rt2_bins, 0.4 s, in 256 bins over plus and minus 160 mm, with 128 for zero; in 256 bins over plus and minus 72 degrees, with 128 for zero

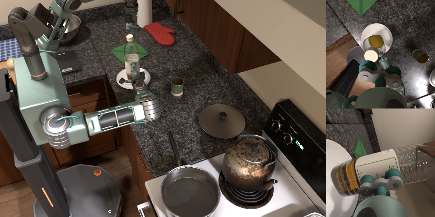R 513 209 118, 15 99 0, 0 0 100, 0. L 535 229 347, 0 1 -100, 70 -71 0, 40. Camera 142 -1113 1192, 27 64 -72, 92 -38 0

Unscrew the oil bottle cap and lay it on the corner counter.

0 128 132 114 128 128 129 255 129 132 123 128 128 130 0
